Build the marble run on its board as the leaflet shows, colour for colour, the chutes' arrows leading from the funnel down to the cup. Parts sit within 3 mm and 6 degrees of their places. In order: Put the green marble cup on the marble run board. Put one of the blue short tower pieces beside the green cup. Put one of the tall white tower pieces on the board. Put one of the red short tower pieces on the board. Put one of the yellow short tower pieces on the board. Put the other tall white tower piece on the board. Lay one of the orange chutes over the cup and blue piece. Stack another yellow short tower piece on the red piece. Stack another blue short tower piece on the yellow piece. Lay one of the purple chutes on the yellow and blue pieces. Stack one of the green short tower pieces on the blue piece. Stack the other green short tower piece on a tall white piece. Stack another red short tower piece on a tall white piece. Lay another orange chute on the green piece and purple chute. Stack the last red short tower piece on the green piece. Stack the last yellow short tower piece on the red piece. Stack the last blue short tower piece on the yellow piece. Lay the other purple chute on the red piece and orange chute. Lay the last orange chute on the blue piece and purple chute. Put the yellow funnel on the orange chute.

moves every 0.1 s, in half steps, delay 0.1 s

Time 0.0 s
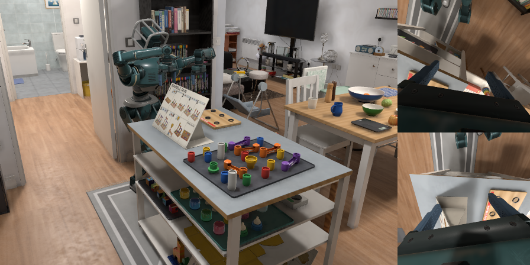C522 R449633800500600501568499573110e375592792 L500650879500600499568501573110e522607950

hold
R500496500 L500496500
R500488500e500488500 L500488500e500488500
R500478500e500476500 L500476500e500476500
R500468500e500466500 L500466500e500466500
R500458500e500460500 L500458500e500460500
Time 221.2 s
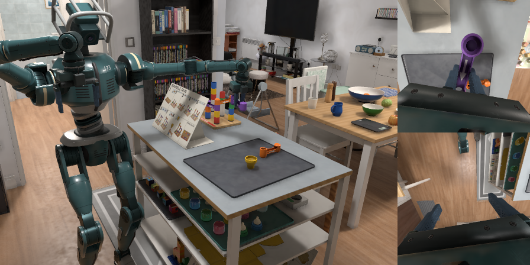C522 R396587531500600501579499562110e322545534 L548630683494599516594500535025e485586708

B428506500
B430506500
B431506500
B433506500
B435506500
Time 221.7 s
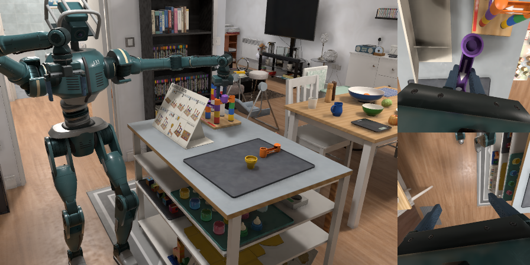C522 R376587560500600501579499562110e304545560 L529630713494598516594500535025e468586734

B439506500
B443505500
B447504500
B450504500
B454504500
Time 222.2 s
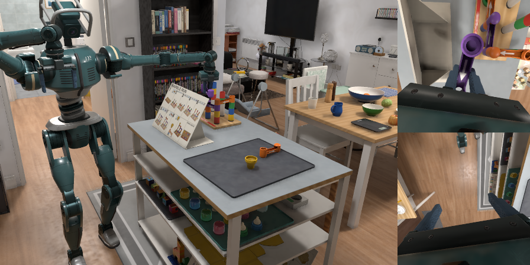C522 R359587587500600501579499562110e286545587 L511630740494599516594500535025e450586762

B460504500
B464503500
B470503500
B475502500
B481502500
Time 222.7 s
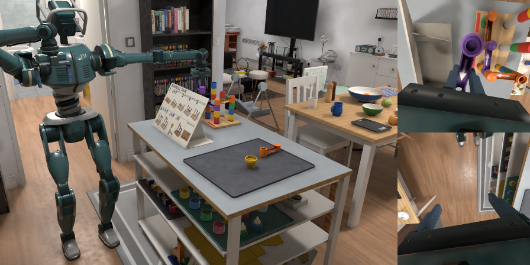C522 R347587605500600501579499562110e273545608 L499630758494599516594500535025e437586782

B487501500
B492501500
B495501498
B489503493
B475507486
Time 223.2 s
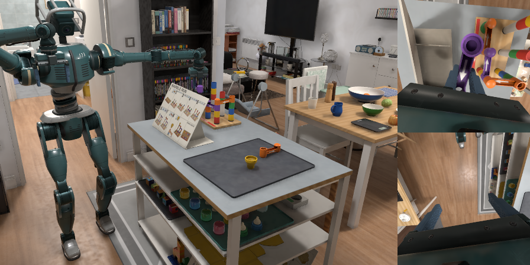C522 R344587608500600501579499561110e271545611 L497630761494598516594500534025e434586786

B461511478
B450514472
B445516469
B445516468
B449515470
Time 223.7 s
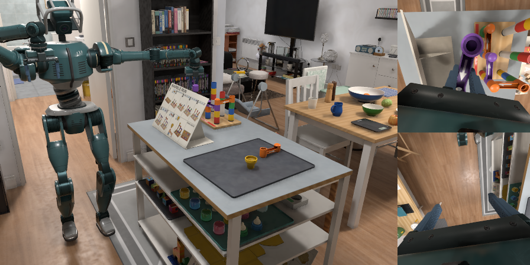C522 R322587632500600501585499553110e249545643 L490630767496599517597500524025e431586799

B456513474
B468509482
B482505490
B493503495
B493506494
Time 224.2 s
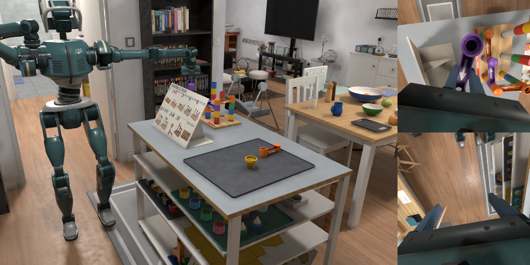C522 R311587647501600501588499547110e238545663 L487630771497599517598500518025e429586806

B484514487
B473522480
B465527475
B461531471
B459533469
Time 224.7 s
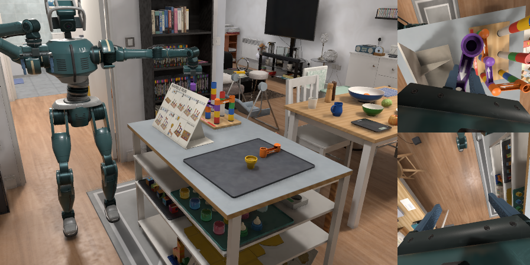C522 R305587665501600501592499540110e234545686 L491630775498599517599500510025e436586814

B460533469
B463530472
B468526476
B476519482
B485512489
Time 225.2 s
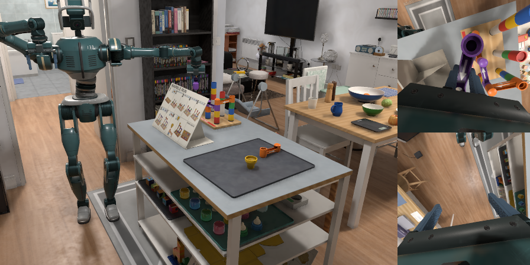C522 R301586689501600501595499531110e232545717 L496630780500599517600500500025e445586824

B494505495
B498504497
B496509494
B491516489
B486523485
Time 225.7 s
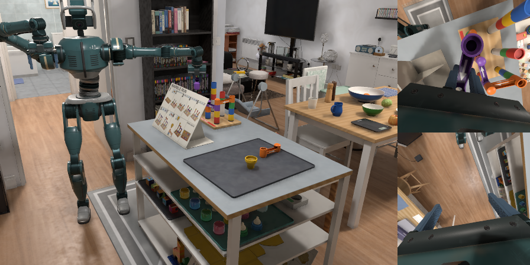C522 R301587692501600501596499529110e233545721 L498630779501598517600500498025e448586825

B483528481
B482531479
B481534477
B480535477
B481534477
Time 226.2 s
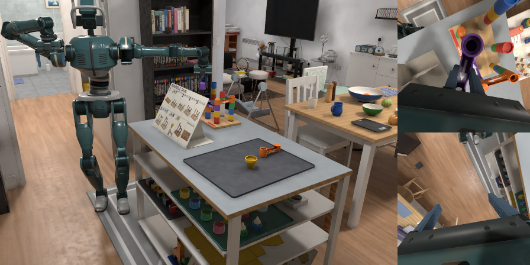C522 R306587709501600501598499521110e241545744 L510630779502598517599500490025e464586829

B482532478
B483529480
B485525483
B489520486
B492514491
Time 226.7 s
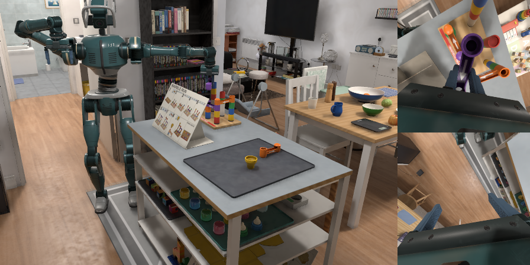C522 R311587723501600501599499514110e248545762 L519630777503599517598500483025e477586830

B496507495
B498503498
B498505499
B496510499
B494516498
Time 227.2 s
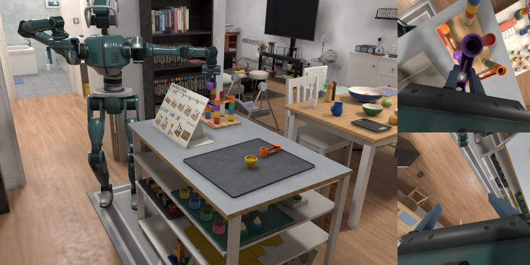C522 R312587724501600501599499513110e250545765 L521630777503598517598500482025e480586831

B492522497
B490527496
B489530495
B488532495
B488534495
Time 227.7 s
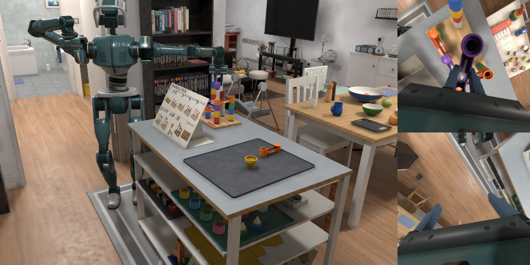C522 R323587732501600501599499511110e260545772 L533630782503598517598500480025e491586835

B487535495
B487536495
B487535495
B488533495
B488531495
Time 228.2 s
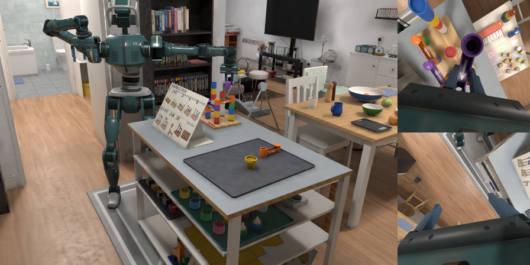C522 R341587742501600501600499509110e281545785 L552630788504599517598500478025e513586843

B490527496
B491523496
B493519497
B495514498
B497508499
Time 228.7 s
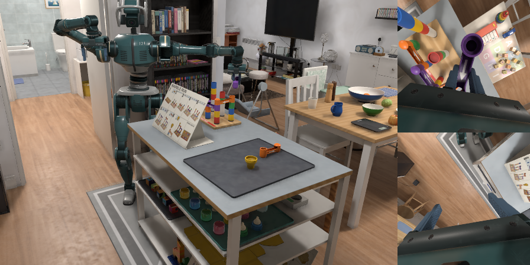C522 R351587748501600501600499508110e291545792 L563630791504599517597500477025e524586847

hold
hold
hold
hold
hold
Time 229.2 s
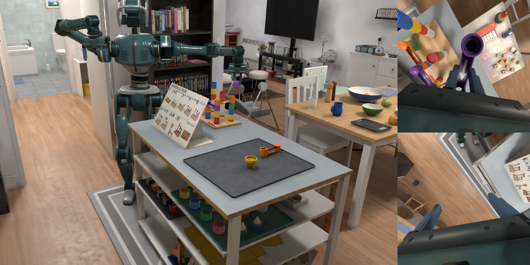C522 R351587749501600501600499508110e292545792 L563630791504598517597500477025e524586847

hold
hold
L497510499498472501500
L493518498497444499500
L487512498499432498500
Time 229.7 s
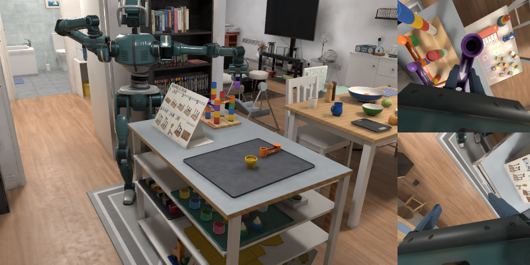C522 R352587749501600501600499508110e292545792 L562632791501599516600500498025e524587846

L482500498500432500500
L475496494501436502500
L472498492503444501500
L480510496502466499500
L489522499500488500500
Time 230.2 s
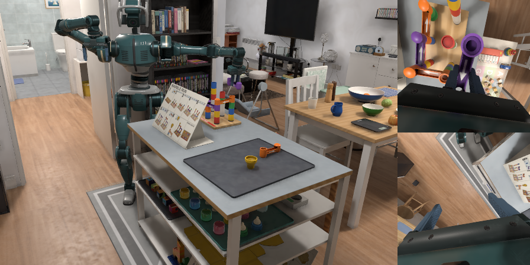C522 R352587749501600501600499508110e292545792 L557633790492598515588500548025e524587846

L496518501
L499508498
hold
hold
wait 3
L482502491
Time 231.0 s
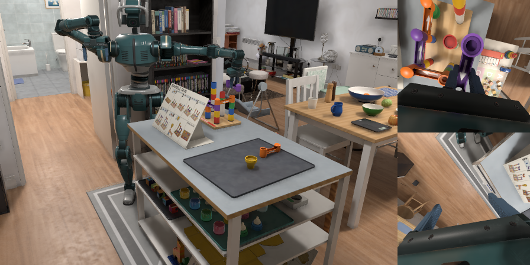C522 R352587749501600501600499508110e292545792 L556635789491598515587500549025e524587846

L465504482500498500500
L458508476
L459510478
L471514484
L487516494
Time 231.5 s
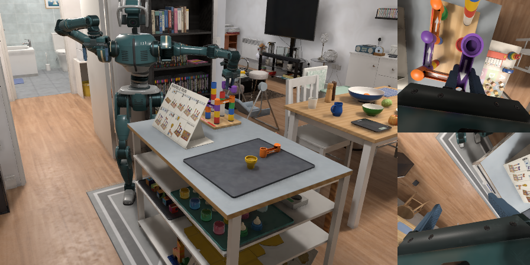C522 R352587749501600501600499508110e292545792 L547637785492598515587500549025e524588846

L495520497
L500520500
L500518500
L500514500
L500510500
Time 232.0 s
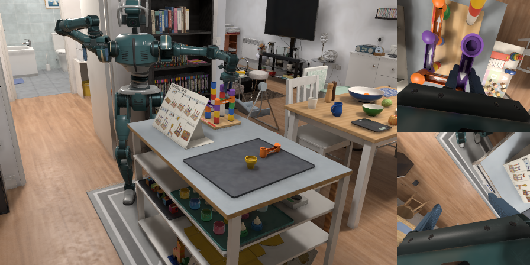C522 R352587749501600501600499508110e292545792 L546642784491598515587500550025e524589846

L500506500
L500504500
hold
hold
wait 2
L500502500500500500524
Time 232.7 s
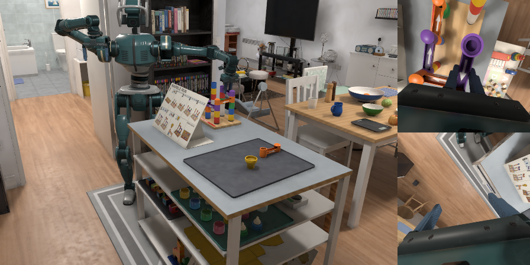C522 R352587749501600501600499508110e292545792 L546643784491599515587500550025e524589846

hold
hold
hold
hold
hold
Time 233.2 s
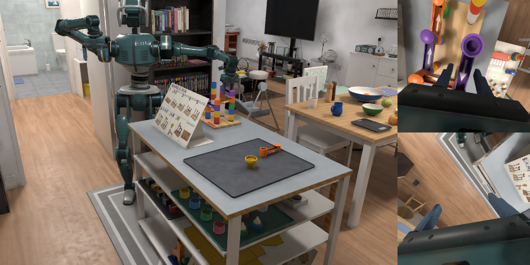C522 R352587749501600501600499508110e292545792 L546644784491599515587500550049e524589846

L500486500
L500460500
L513438502497488492500
L537424504494466481500
L565434510489444474500
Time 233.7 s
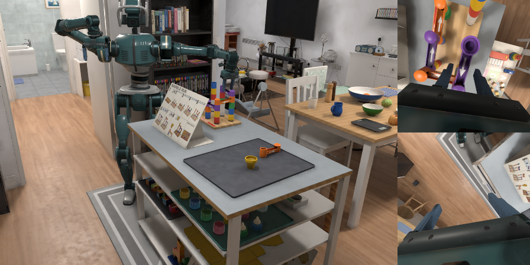C522 R352587749501600501600499508110e292545792 L548634784494599513583497556049e524587847

L585462514485432469500
L596484514481428468500
L602494514477428470500
L594496517477438474500
L577498514481456481500
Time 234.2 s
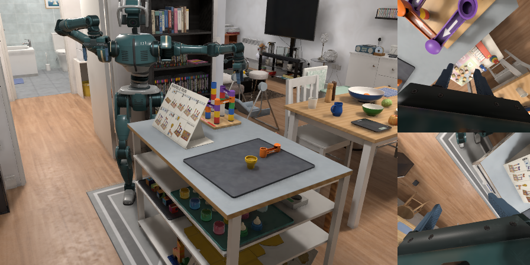C522 R352587749501600501600499508110e292545792 L573626788517599500531494595049e525585852

L552500510488474489500
L524502502496490495500
L506500498499498498500
hold
L498500501
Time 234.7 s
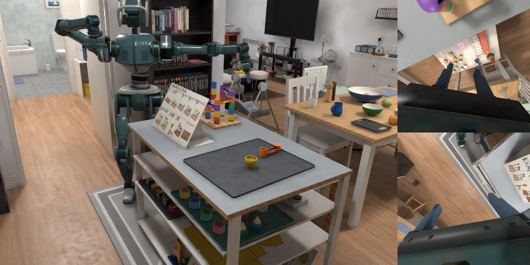C522 R352587749501600501600499508110e292545792 L582626790524597497514500599049e525585851

B500499500
B502495501
B503489502
B505484502
B506479502
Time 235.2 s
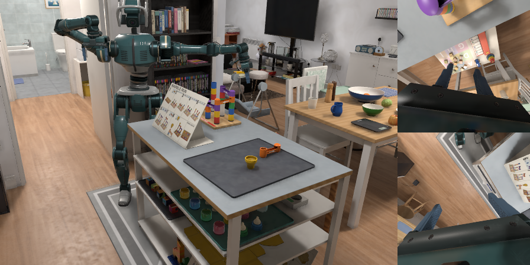C522 R349587747501600501600499508110e288545790 L579626790524597497514500599049e521585851

B508474503
B509471504
B510468505
B510466505
B511464505
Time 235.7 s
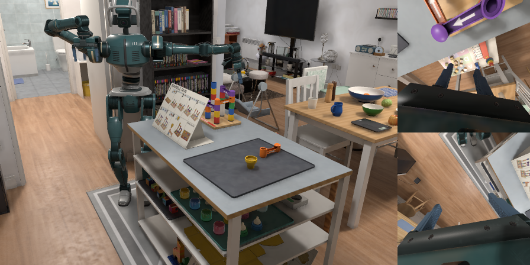C522 R336587741501600501600499510110e273545782 L565626786524597497513500599049e505585847

B511464505
B511465505
B510466505
B510468504
B509472504
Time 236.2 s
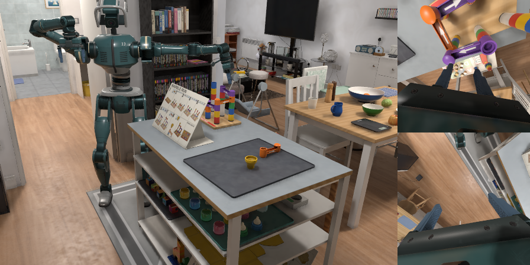C522 R319587732501600501599499511110e256545773 L547626782524597497511500599049e487585841

B508475504
B506479503
B504484502
B503490501
B502496501
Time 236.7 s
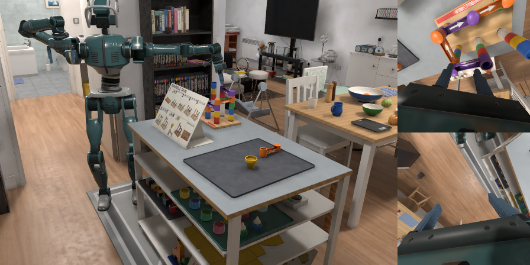C522 R309587727501600501599499513110e247545768 L537626779524597498510500600049e477585838

B502497502
B504493505
B508486509
B512480513
B516475516
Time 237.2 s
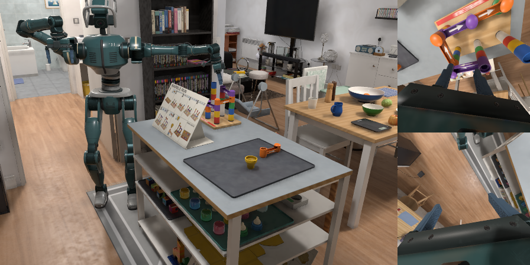C522 R308587724501600501599499515110e244545761 L534626780524597498508500600049e472585838

B518470519
B520467521
B521466522
B522467522
B521467522
